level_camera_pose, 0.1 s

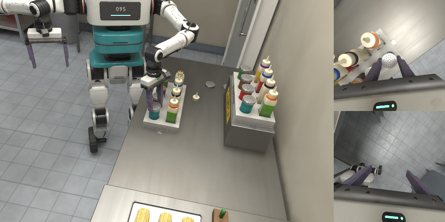R -450 723 1081, 0 100 0, -97 0 -26, 128. L 36 832 981, 11 99 -8, -64 0 -77, 56. Base. Camera 1780, 7 66 75, 99 -11 0
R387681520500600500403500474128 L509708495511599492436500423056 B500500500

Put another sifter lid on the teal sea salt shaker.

L509709495511599492436500423069
